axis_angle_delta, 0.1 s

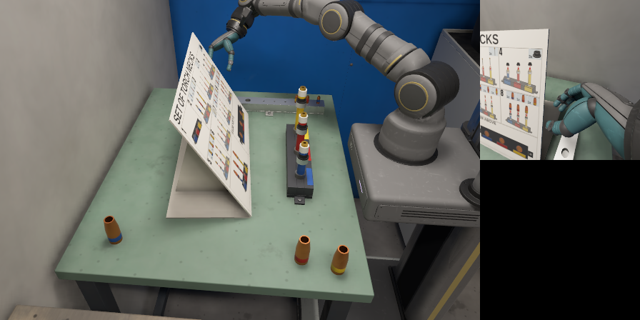R 545 -236 146, -16 70 -70, 98 5 -17, 28, tips 13 19 104, 20 59 105, 5 60 105. Base. Camera 402 747 627, 7 -76 -64, -100 -9 0

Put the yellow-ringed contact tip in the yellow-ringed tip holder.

position: -0.9 -0.2 0.3; rotation: -0.59 -0.08 0.81 1.9; gripper: 2.2; thumb: 0.0 0.5 0.0; index: 0.0 -0.5 0.0; middle: 0.0 -0.4 0.0
base: 0.0 0.0 0.0
